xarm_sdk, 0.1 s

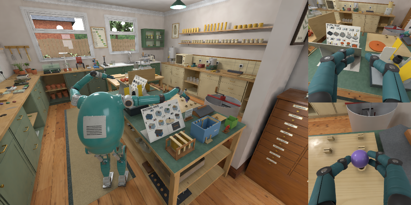R 425 -928 130, 37 -65 -66, -87 -48 -1, 37, tips 0 -27 145, 12 26 146, -12 27 147. L 537 -1 389, 57 -74 -36, -79 -61 0, 25, tips 0 21 146, 12 -20 147, -12 -20 147. Base. Camera -1069 -433 792, 90 -4 -43, -5 -100 -1
right.set_servo_cartesian([424.6, -927.5, 130.3, -179.2, -48.5, -61.7])
right.set_gripper_position(248)
right.move_thumb(0.0, -27.3, 145.2)
right.move_index(11.5, 26.0, 146.0)
right.move_middle(-11.5, 27.1, 146.7)
left.set_servo_cartesian([536.9, -0.8, 389.2, 179.7, -68.9, -52.1])
left.set_gripper_position(165)
left.move_thumb(0.0, 21.5, 145.6)
left.move_index(11.5, -20.3, 146.5)
left.move_middle(-11.5, -20.0, 146.9)
base.move(0.0, 0.0, 0.0)

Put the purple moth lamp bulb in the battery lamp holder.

right.set_servo_cartesian([424.7, -927.5, 130.3, -179.2, -48.5, -61.7])
right.set_gripper_position(148)
right.move_thumb(0.0, -18.6, 143.4)
right.move_index(11.5, 20.6, 145.0)
right.move_middle(-11.5, 18.5, 144.7)
left.set_gripper_position(164)
left.move_thumb(0.0, 21.7, 145.1)
left.move_index(11.5, -20.3, 146.4)
left.move_middle(-11.5, -20.5, 146.8)
base.move(0.0, 2.2, 0.0)
